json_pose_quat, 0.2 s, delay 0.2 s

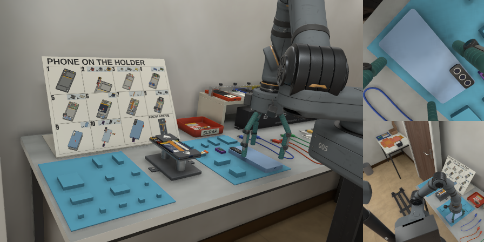R 86 -335 24, 0 -1 -100, 96 27 0, 120. Base. Camera 647 439 390, -34 -89 -30, -94 32 10
{"arm": {"position": [0.086, -0.335, 0.024], "rotation": [0.002, 0.604, 0.797, -0.003], "gripper": 0.120}, "base": [0.000, 0.000, 0.000]}

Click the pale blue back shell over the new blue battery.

{"arm": {"position": [0.086, -0.335, 0.011]}}
